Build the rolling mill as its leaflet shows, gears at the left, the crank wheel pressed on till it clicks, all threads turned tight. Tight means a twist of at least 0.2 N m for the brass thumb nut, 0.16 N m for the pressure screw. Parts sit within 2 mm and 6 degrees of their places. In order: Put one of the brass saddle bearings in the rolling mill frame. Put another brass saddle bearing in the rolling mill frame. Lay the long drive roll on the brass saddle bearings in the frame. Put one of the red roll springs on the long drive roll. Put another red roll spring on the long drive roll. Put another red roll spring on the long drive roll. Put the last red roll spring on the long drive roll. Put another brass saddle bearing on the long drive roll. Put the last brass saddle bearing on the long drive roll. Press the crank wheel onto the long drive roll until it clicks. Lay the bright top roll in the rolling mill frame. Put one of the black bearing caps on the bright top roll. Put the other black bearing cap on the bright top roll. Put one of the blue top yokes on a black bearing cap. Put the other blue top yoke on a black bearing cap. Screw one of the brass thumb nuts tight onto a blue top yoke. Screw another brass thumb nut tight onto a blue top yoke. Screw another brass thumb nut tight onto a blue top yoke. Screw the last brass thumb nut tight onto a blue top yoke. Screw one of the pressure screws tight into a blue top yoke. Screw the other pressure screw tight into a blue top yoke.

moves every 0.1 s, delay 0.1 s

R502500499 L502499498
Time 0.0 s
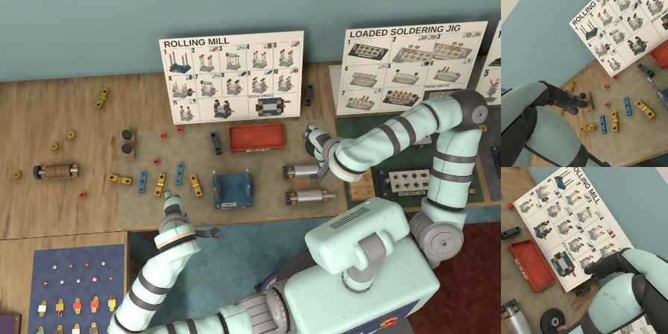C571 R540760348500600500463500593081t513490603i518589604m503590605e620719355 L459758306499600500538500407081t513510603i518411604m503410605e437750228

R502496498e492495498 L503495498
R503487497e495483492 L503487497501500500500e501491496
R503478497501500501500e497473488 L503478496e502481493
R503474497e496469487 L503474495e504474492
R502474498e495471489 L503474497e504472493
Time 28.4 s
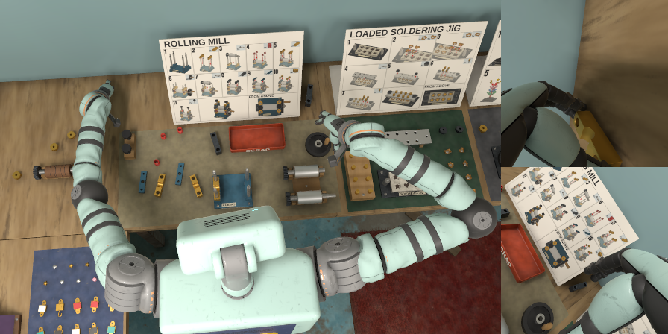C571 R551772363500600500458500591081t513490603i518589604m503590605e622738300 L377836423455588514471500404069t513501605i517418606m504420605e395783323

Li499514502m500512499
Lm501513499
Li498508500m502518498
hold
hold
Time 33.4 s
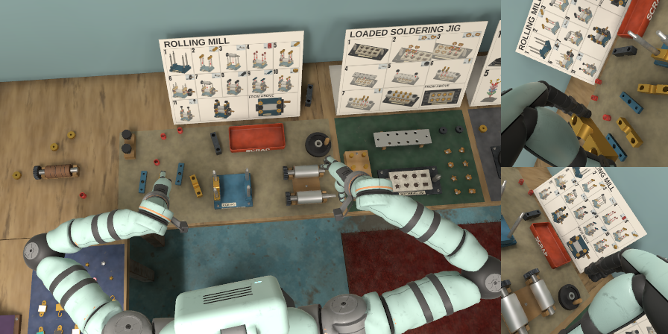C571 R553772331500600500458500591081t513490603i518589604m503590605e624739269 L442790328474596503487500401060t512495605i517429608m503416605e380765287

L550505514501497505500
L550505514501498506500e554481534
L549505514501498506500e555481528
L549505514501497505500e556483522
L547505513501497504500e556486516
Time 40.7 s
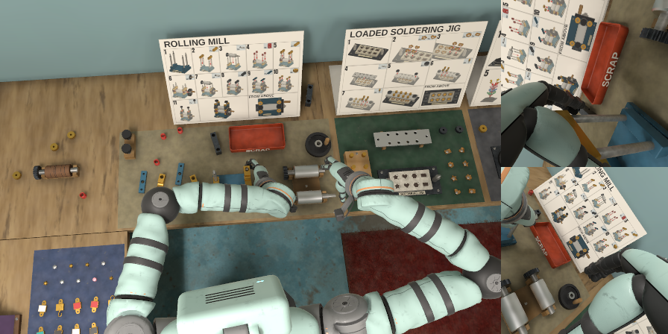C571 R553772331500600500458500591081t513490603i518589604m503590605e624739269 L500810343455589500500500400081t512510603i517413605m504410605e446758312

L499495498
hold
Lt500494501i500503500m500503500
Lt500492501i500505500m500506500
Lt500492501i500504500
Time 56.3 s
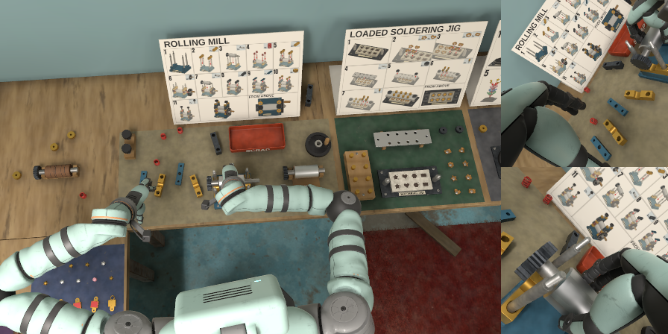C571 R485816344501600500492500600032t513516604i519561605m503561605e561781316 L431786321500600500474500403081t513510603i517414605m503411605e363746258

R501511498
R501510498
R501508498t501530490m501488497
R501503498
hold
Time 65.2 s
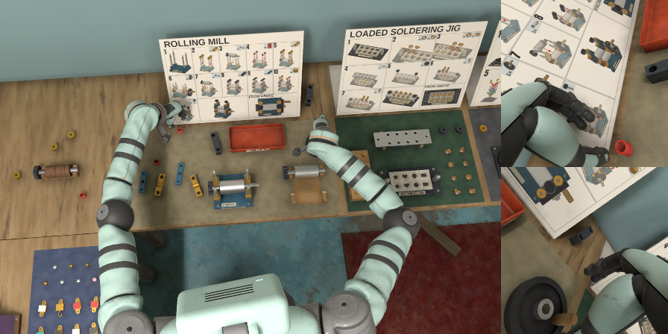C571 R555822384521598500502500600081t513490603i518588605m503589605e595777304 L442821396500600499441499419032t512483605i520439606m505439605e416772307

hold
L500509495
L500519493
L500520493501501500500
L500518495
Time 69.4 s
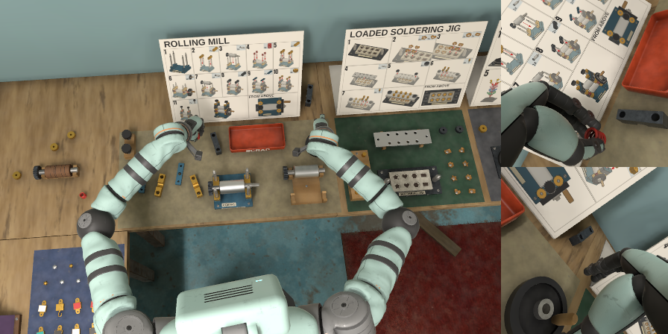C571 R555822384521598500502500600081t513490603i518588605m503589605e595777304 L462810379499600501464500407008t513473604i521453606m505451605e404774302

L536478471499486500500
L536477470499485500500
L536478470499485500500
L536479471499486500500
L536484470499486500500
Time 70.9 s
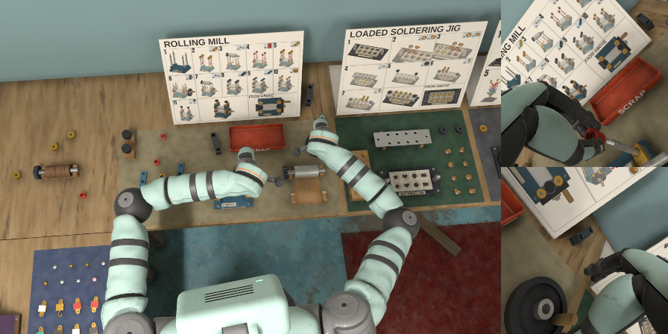C571 R555822384521598500502500600081t513490603i518588605m503589605e595777304 L498796351499600500515500401009t512473604i520453606m505451605e429762312

hold
L499499499
hold
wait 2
L498505500501500499500
L498512501
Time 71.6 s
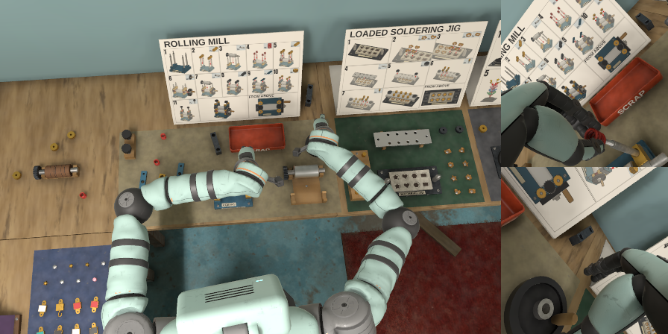C571 R555822384521598500502500600081t513490603i518588605m503589605e595777304 L499796351499600500515500401009t512473604i520453606m505451605e429762312

L499515500
L499515499
L499518498
L499522498
L499527499
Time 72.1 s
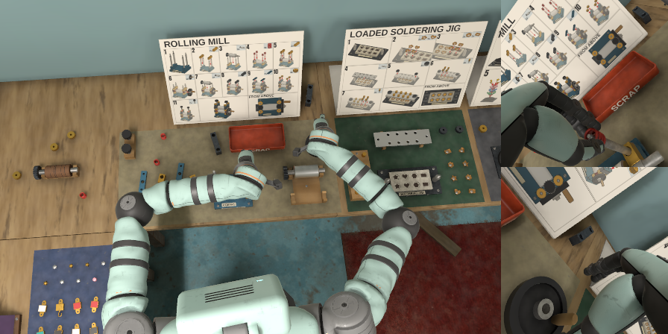C571 R555822384521598500502500600081t513490603i518588605m503589605e595777304 L498805351500600500515500401009t512473604i520453606m505451605e429768310

L499530499
L499525498
L500517498t503491498
L500508499
hold
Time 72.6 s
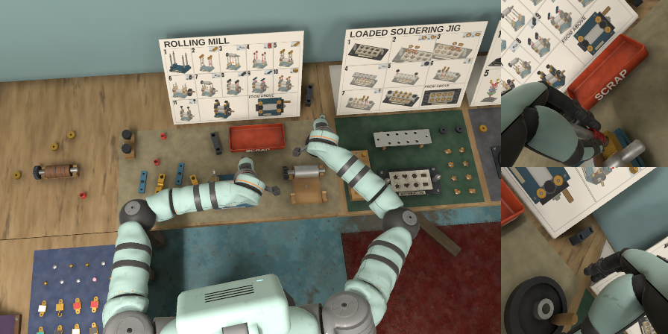C571 R555822384521598500502500600081t513490603i518588605m503589605e595777304 L498819351500600500515500401009t512473604i520454606m505450605e429776308

Lt503489497i499507497
Lt503491498
hold
Lt502495499i499503499m500502499
Lt500499500i499500500m500501500
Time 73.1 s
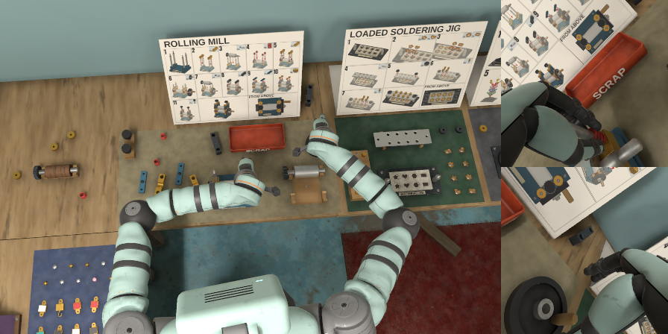C571 R555822384521598500502500600081t513490603i518588605m503589605e595777304 L498820351500600500515500401008t512473605i521454606m505451605e429776308

L499497498t500501500i499499500m500499500
Lt500502500i499498500m500498500
Lt500502500i500498500m500498500
Lt500503500i500497500m500497500
Lt501506500i500490500m500492500
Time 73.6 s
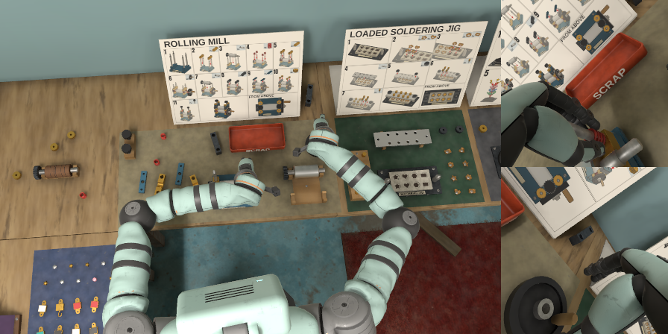C571 R555822384521598500502500600081t513490603i518588605m503589605e595777304 L498819351500600501515500401013t511475605i520452606m505448605e429776308

Lt501504500m500493500
Lt501502500m500497500
hold
hold
Li500500499
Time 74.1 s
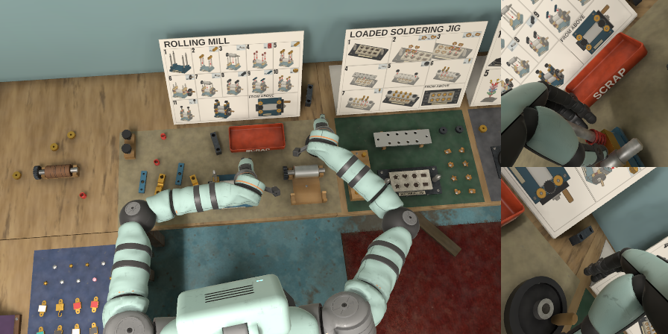C571 R555822384521598500502500600081t513490603i518588605m503589605e595777304 L498819351500600500515500401025t512480605i520442606m505443605e429776308

L499498499
L499487499
L499472499
L499461499
L499454499
L495460499
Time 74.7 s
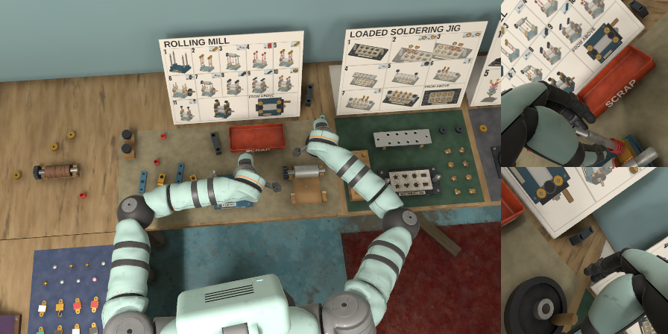C571 R555822384521598500502500600081t513490603i518588605m503589605e595777304 L498807351500600501515501401025t512480605i520442605m505443605e429771309

L490472498500498500500m500499500
L478484497500495500500t500503500i500497501m500496500
L464494496500493500500i500497501
L454499495499491500500i500497500
L449500495499489500500
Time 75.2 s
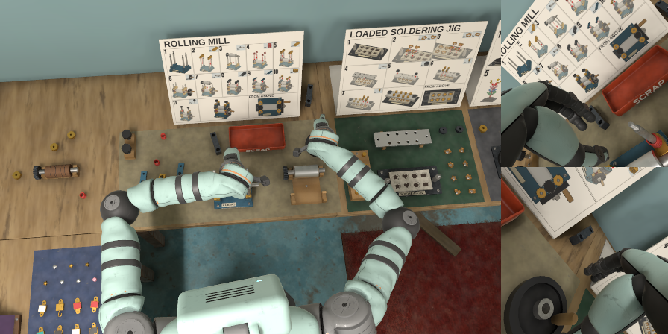C571 R555822384521598500502500600081t513490603i518588605m503589605e595777304 L486797350501600501523501403030t512482605i520439606m505439605e421763310

L448500495500488500500
L447502495500488501500
L447505495499489501500
L448508495499489501500
L448510495500488501500e467505478
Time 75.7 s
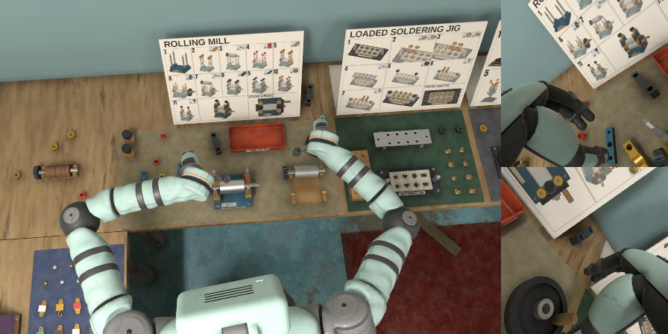C571 R555822384521598500502500600081t513490603i518588605m503589605e595777304 L458799348501600501543500410031t512482605i520438605m505439605e399760302

L448511495500488500500
L449511494499489500500
L450511494499489501500
L450511495500489501500
L450511496500489500500
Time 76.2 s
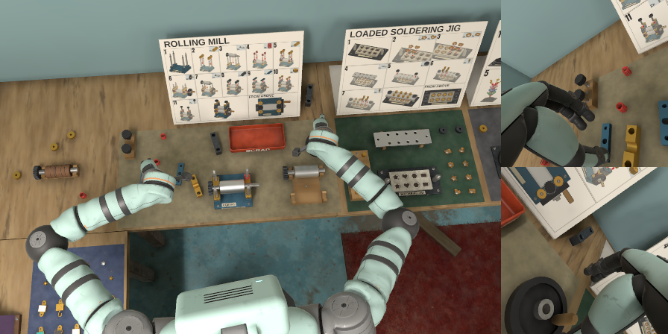C571 R555821384521598500502500600081t513490603i518588605m503589605e595777304 L430805345500600500561500421031t512482605i520438605m505439605e381761289

L449510495500489500500
L450510495500489501500
L450510495500489501500
L450511495500489500500
L450511495500489500500
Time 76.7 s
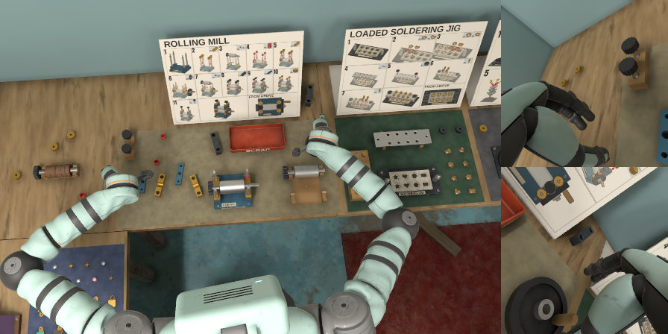C571 R555821384521598500502500600081t513490603i518588605m503589605e595777304 L402812343500600500576500435031t512482605i520438605m505439605e370760273

L450511495500489501500
L452511495500489501500
L454512495501490501500
L462510496501492501500
L472506497500494500500
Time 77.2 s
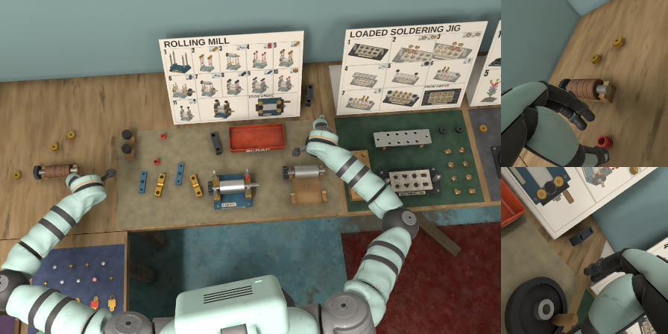C571 R555821384521598500502500600081t513490603i518588605m503589605e595777304 L375819340500600501588500452031t512482605i520438605m505439605e364758263

L485503498500496500500
L495500498
hold
hold
hold
hold
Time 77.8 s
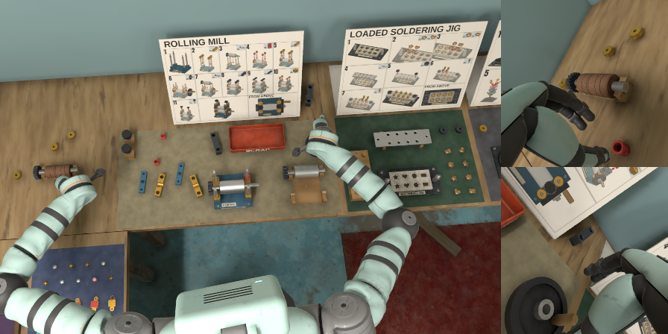C571 R555821384521598500502500600081t513490603i518588605m503589605e595777304 L369821340500600500590500456031t512482605i520438605m505439605e364758261

L501498500
L503498500
hold
hold
hold
L501509498
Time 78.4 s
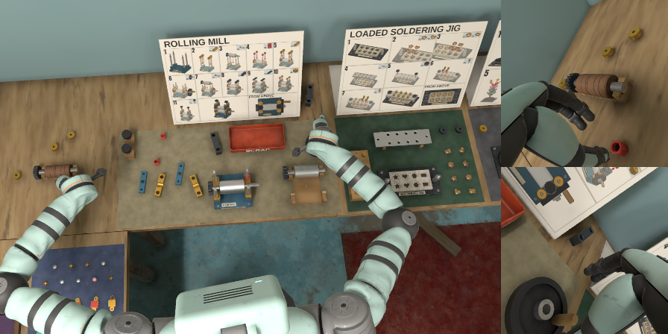C571 R555821384521598500502500600081t513490603i518588605m503589605e595777304 L370821340500600500590500456031t512482605i520438605m505439605e364758261

L501519498
L500520498
L500518498
L501516498
L501512499500500500500
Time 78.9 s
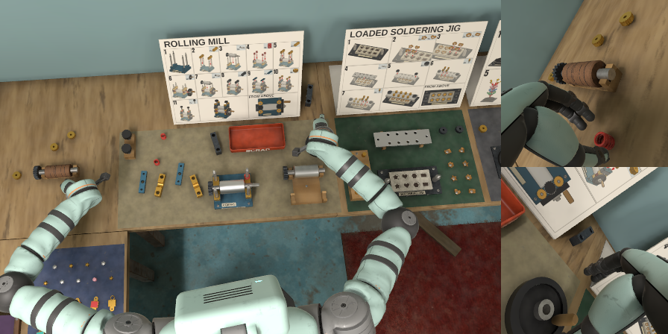C571 R555821384521598500502500600081t513490603i518588605m503589605e595777304 L369831340500600500590500456031t512482605i520438605m505439605e365763262

L501507499
hold
hold
Lt501495500i500503500m500503500
Lt501493500i500505500m500505500
Lt500493500i500505500m500505500
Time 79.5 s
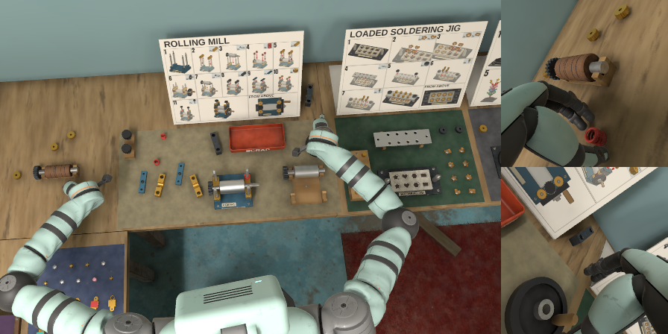C571 R555821384521598500502500600081t513490603i518588605m503589605e595777304 L370834340500600500590500456028t512481605i520440605m505440605e365765262

Lt500494500i500505500m500506500
Lt500494500i500505500m500506500
Lt500494500i500505500m500506500
Lt500494500i500505500m500506500
Lt500499499i500505500m500501499
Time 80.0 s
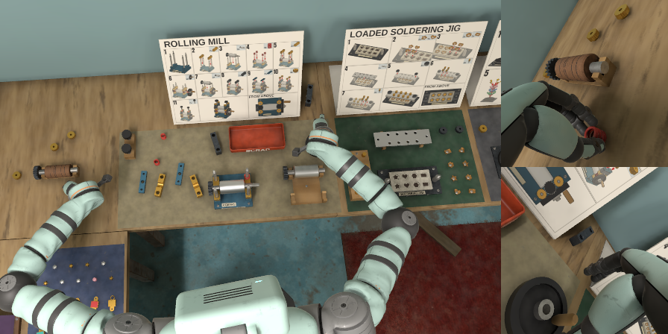C571 R555821384521598500502500600081t513490603i518588605m503589605e595777304 L370834340500600500590500456012t513472605i520447605m505448606e365765262

Lt500496499i500501500m500502499
Lt500491497i499502499m500504498
Lt501487496i499503498m500506498
Lt501486495i499505498m500507497
Lt501487496
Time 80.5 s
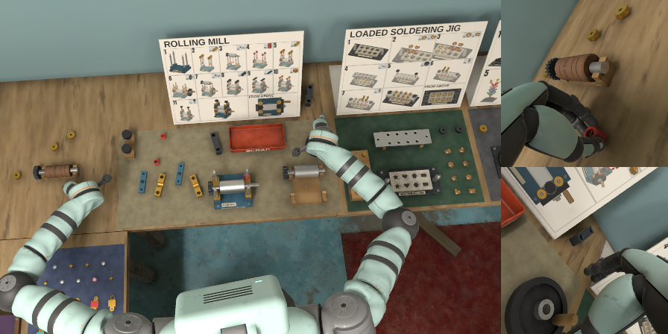C571 R555821384521598500502500600081t513490603i518588605m503589605e595777304 L370834340500600500590500456010t513471605i520449605m505448606e365765262

Lt501488496
Lt500492498i499503499m499506498
hold
hold
hold
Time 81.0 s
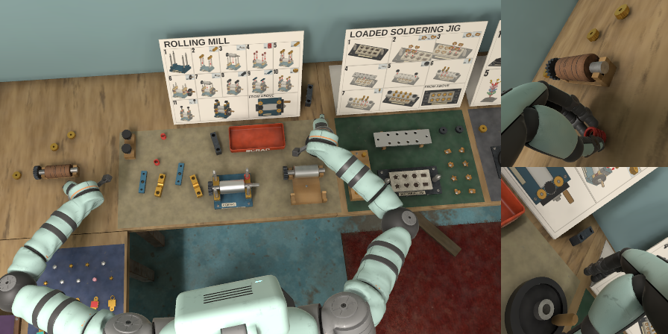C571 R555821384521598500502500600081t513490603i518588605m503589605e595777304 L370834340500600500590500456010t513471605i520449605m505448606e365765262

L503485499500501500500
L508472499500502500500
L520468498500506500500
L531467498500509500500t500490496
L538467498500510500500t500489496i500504499m500507497
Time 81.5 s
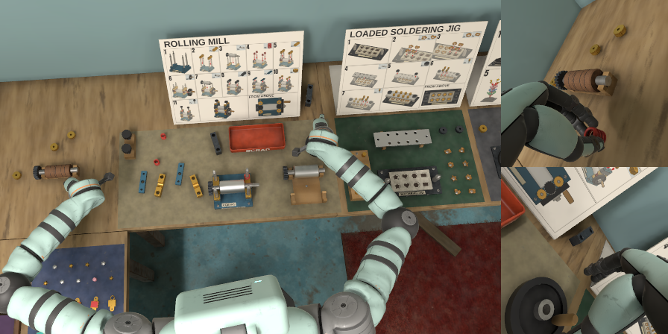C571 R555821384521598500502500600081t513490603i518588605m503589605e595777304 L376823339500600500587500450010t513471605i520449605m505448606e364761261

L541468498500511500500t501488496
L545475497499513500500i499505499
L550482497499514499500
L553485497499515499500
L554486497500515500500
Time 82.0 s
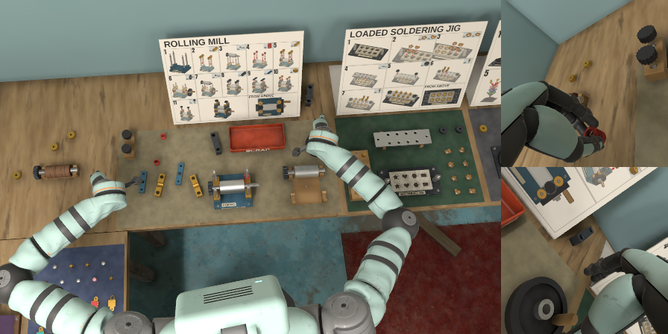C571 R555821384521598500502500600081t513490603i518588605m503589605e595777304 L400810339500600500573500431009t513470605i520449605m505448606e366758266

L554486497500515500500
L554486497500515499500
L554487496500515499500t499490497i500504498
L553487496499515500500t499489497
L553486497499516500500t499490497
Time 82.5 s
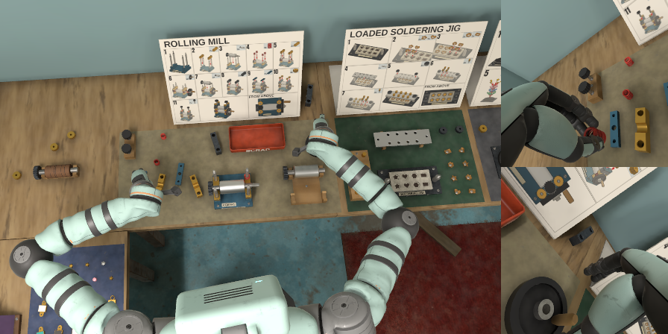C571 R555821384521598500502500600081t513490603i518588605m503589605e595777304 L430803338500600500550500413009t513471605i520449605m505449606e374760280

L554486497500516499500t500489496i499503499
L554486496500515499500t501488496
L553487496500515499500
L552488497500515499500i499504499
L549490497500514499500
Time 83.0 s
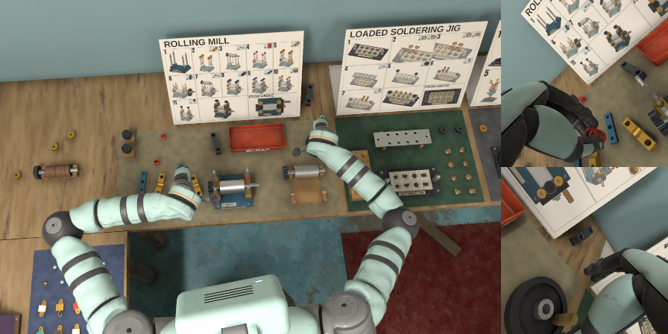C571 R555822384521598500502500600081t513490603i518588605m503589605e595777304 L460797337500600500523500403009t513470605i520449605m505448606e390759297

L539495497500511500500e529508516
L527500497501508499500e520511509
L513501498501504499500t500490497i500503499e509508503
Lt500491497m500506497
L499499498i500502499
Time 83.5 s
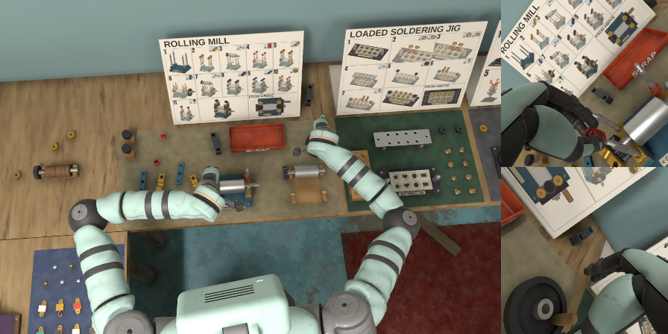C571 R555821384521598500502500600081t513490603i518588605m503589605e595777304 L475796336500600500508500400009t513471605i520449605m505448606e403761304

hold
Lt500492498
hold
L499498499
L498498499
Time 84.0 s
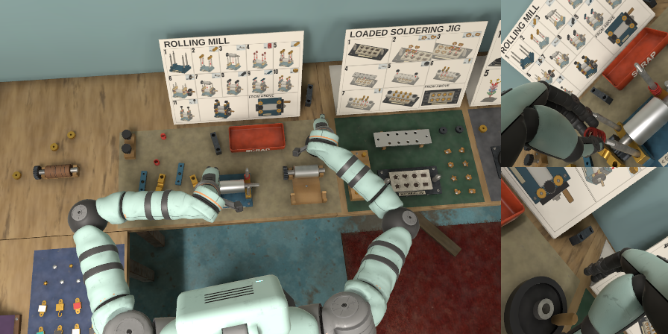C571 R555822384521598500502500600081t513490603i518588605m503589605e595777304 L475796336500600500508500400010t513471605i520449605m505448605e403761304

hold
hold
hold
L500506498
L500513498
L500515498
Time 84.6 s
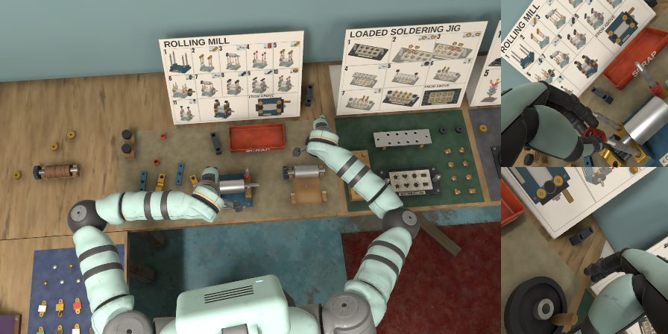C571 R555821384521598500502500600081t513490603i518588605m503589605e595777304 L475797336500600500508500400010t513471605i520449605m505448605e403762304

L500515499
L499518499
L499521499
L499526499
L500529498
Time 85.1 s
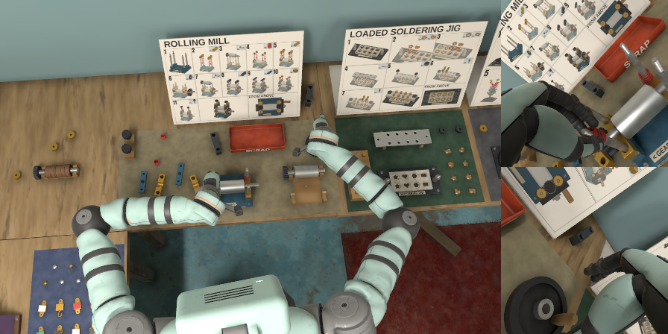C571 R555822384521598500502500600081t513490603i518588605m503589605e595777304 L475807336500600500508500400010t513471605i520449605m505449605e403770302

L500525498
L499518499
L499509499
hold
hold
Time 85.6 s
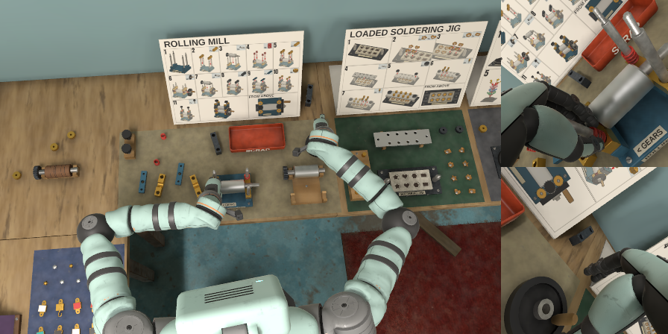C571 R555822384521598500502500600081t513490603i518588605m503589605e595777304 L475820336500600500508500400010t513471605i520449605m505449605e403778299

hold
L499498499t500492498m500504499
L500497499t500497499i500501500m500502499
Lt500501500i500499500m500499500
Li500499500
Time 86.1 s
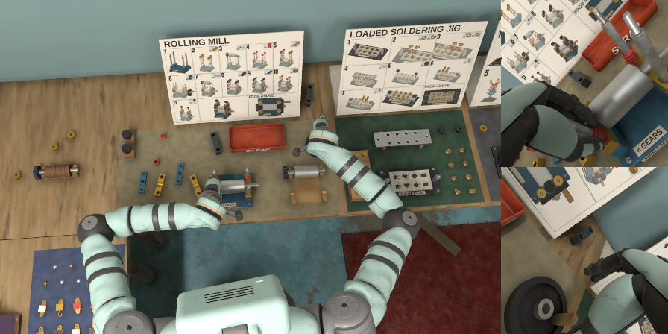C571 R555822384521598500502500600081t513490603i518588605m503589605e595777304 L475819336500600500508500400010t513471605i520449605m505448606e403778299

Lt500502500i500498500m500498500
Lt500502500i500497500m500498500
Lt500506499i500494500m500495499
L499496499t500506500i500491501m500496500
L499482499i500490501
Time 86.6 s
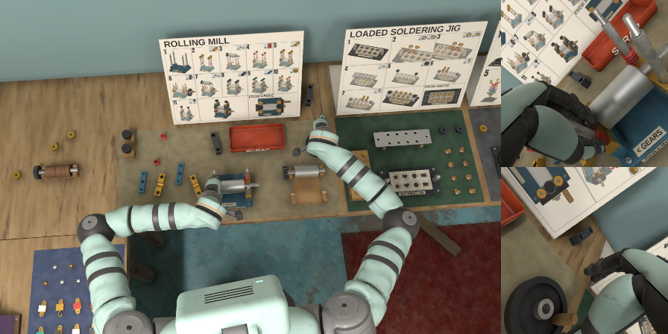C571 R555821384521598500502500600081t513490603i518588605m503589605e595777304 L475819336500600500508500400016t513475605i520447604m505445605e403778299

L499467499t500502500i500491501
L500458499i500499500
L499456500i500504500
L496465504
L490477510499500500500t500503500i500501500m500497500
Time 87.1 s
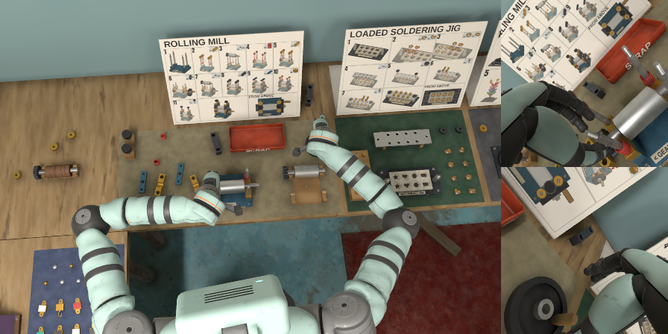C571 R555822384521598500502500600081t513490603i518588605m503589605e595777304 L475803336500600501508500400026t513479605i520439605m505442605e403767303

L481490520t500504500i500498500m500496500
L473500530500501500500e485513490
L469508535
L467513537
L468516537
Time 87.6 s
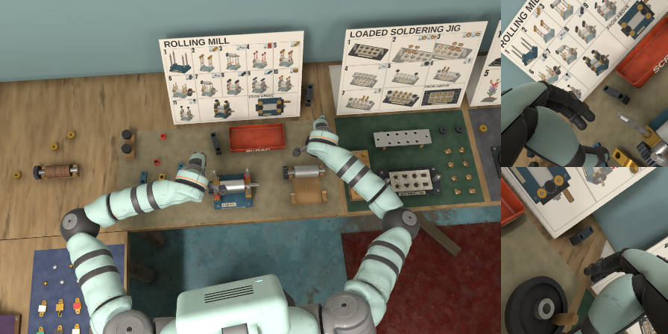C571 R555822384521598500502500600081t513490603i518588605m503589605e595778304 L464799349500600499507499400031t513482605i520439605m505439606e396767300

L468519536
L468520536
L468520536
L468519537
L468519537
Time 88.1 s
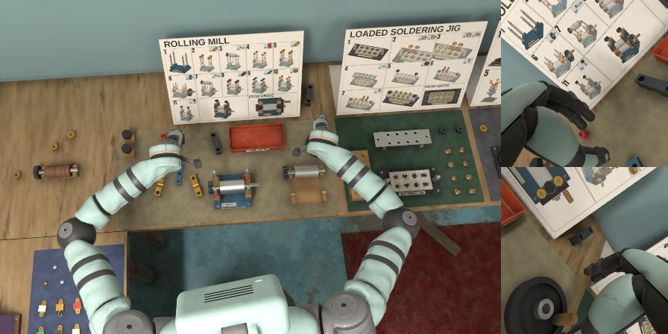C571 R555821384521598500502500600081t513490603i518588605m503589605e595777304 L446809370500600498507498400032t513483605i520439605m505438606e393773296

L469519535
L471518532
L477514525
L484509518
L492504509
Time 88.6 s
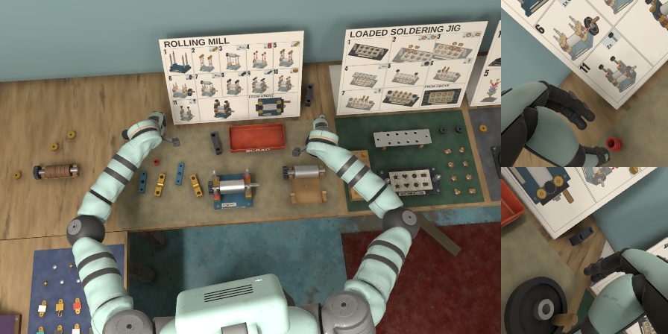C571 R555822384521598500502500600081t513490603i518588605m503589605e595777304 L430820388500600498507498400032t513483605i520439605m505438606e398775298

hold
hold
hold
hold
hold
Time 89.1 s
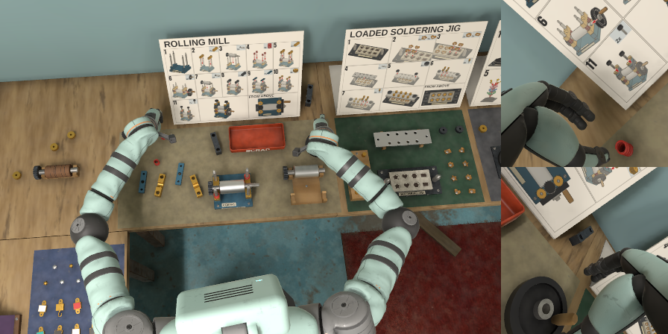C571 R555821384521598500502500600081t513490603i518588605m503589605e595777304 L428821391500600499507499400032t513483605i520439605m505438606e400776299

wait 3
L502509496
L504519494501500500500
L503520495
L502518497
L501515498
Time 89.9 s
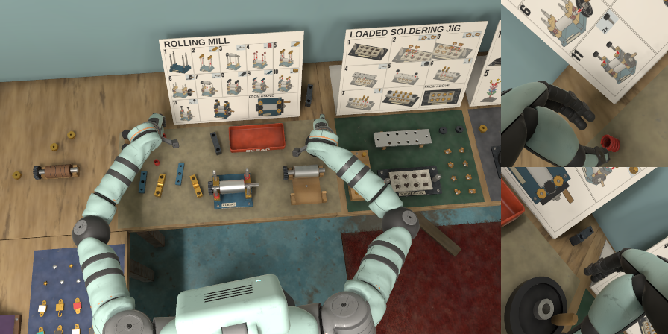C571 R555822384521598500502500600081t513490603i518588605m503589605e595777304 L429828390500600500507500400032t513483605i520439605m505438606e400779298

L500513498
L500507498
hold
hold
Lt500496500i500503500m500503500
Lt500493500i500505500m500506500
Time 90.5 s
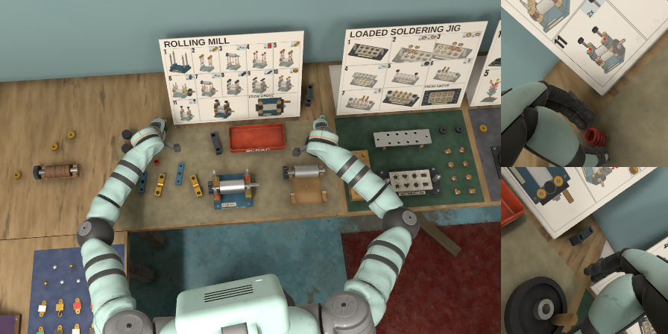C571 R555821384521598500502500600081t513490603i518588605m503589605e595777304 L429834389500600500507500400032t513483605i520439605m505438606e402782297

Li500505500
Lt500494500i500505500m500506500
Lt500495500i500505500m500506500
Lt500495500i500505500m500506500
Lt500495500i500506500m500506500
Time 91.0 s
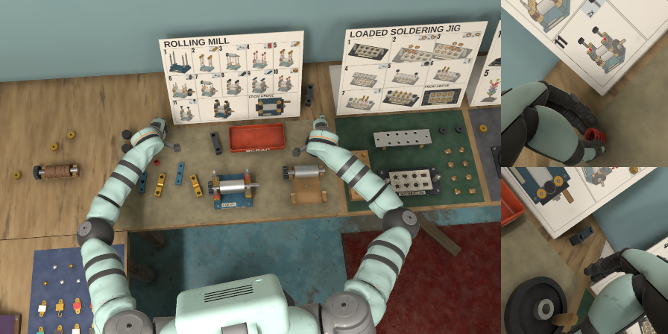C571 R555822384521598500502500600081t513490603i518588605m503589605e595777304 L429834389500600500507500400015t513474605i520446605m505447606e402782297

Lt500499500i500506500m500501500
Li500506500
Lt500500499i500506500m500500499
Lt500494498i499502499m500504498
Lt501489497i499502498m500506498
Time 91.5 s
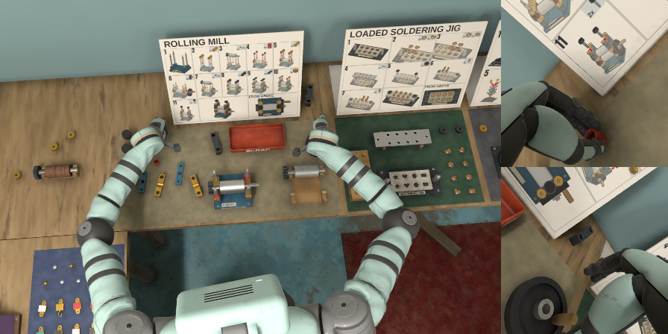C571 R555822384521598500502500600081t513490603i518588605m503589605e595777304 L429834389500600500507500400011t513474605i521453606m505448606e402782298

Lt501490498m500505499
Lt501490498
Li499504499m500506498
hold
Lt501491497
